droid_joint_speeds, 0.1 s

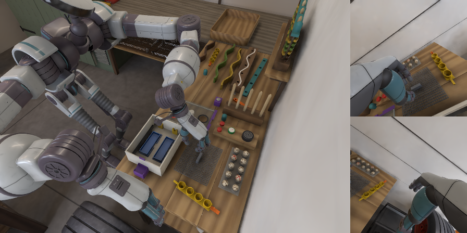R joints 134 74 -82 100 -100 75 -154, 750 -484 284, -1 -1 -100, 100 0 -1, 119, tips 21 -14 152, 30 130 154, 6 130 155. L joints 127 15 -94 95 57 -82 84, 785 -147 122, -1 0 -100, -100 -1 1, 30, tips 22 -32 153, 34 -83 154, 9 -82 154. Torso joints 353. Base. Camera 930 -586 880, -29 56 -78, 90 44 -2

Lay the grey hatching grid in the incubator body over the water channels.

[0.01, 0.00, 0.00, 0.00, 0.00, 0.01, 0.00, 0.00, 0.000, 0.000, 0.000, 0.000, 0.000, 0.000, 0.000, 0.000, 0.000, -0.08, -0.01, -0.08, -0.18, -0.08, 0.23, -0.13, 0.77, 0.000, 0.000, 0.000, 0.000, 0.000, 0.000, 0.000, 0.000, 0.000, -0.003, 0.000, 0.000, 0.00]
